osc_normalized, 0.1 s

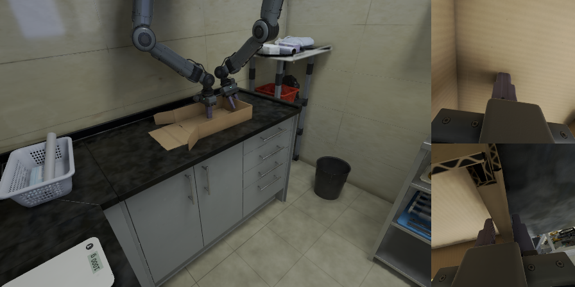R 213 -64 843, -34 -37 -86, 64 -76 8, 31. L 140 87 815, 0 0 -100, -76 -65 0, 0. Base. Camera -1046 -55 1338, 86 8 -51, 6 -100 -6

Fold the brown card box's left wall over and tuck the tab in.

[0.003, -0.004, 0.002, 0.000, 0.000, 0.000, 0.84, 0.000, 0.000, 0.000, 0.000, 0.000, 0.000, 1.00, 0.000, 0.000, 0.000]
